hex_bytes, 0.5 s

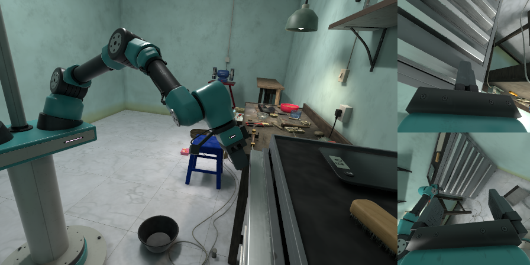R -504 62 392, 80 44 -40, -59 63 -50, 94. L 133 268 512, 49 85 -19, -7 26 96, 0. Camera 329, 2 34 94, 100 -7 0

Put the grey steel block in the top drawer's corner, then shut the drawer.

8008018008008008000007437BB883800800800FFF
